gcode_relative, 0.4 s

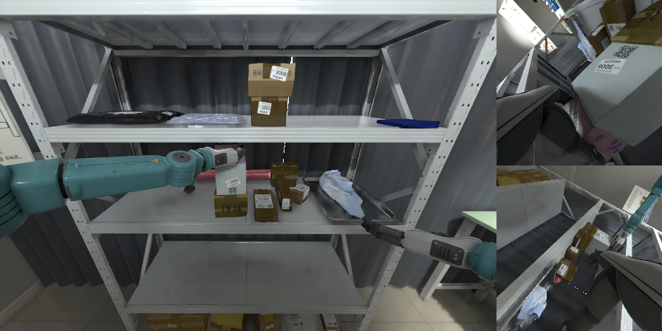R 486 -398 112, 93 -25 -26, 26 97 0, 96, tips 15 -36 106, 21 130 107, 4 130 109. L 708 79 256, 100 10 0, -10 100 0, 96, tips 15 9 124, 21 -103 125, 4 -103 126. Base. Head 0 22. Camera 137 0 426, 93 0 -37, 0 -100 0

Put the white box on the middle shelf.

T2 G91 G1 X0.0 Y0.0 Z0.0 A0.0 B0.0 C0.0 S73.8
T2 M100 (thumb) -0.1 -8.3 1.0
T2 M100 (index) -0.1 8.2 1.0
T2 M100 (middle) -0.1 12.5 0.1
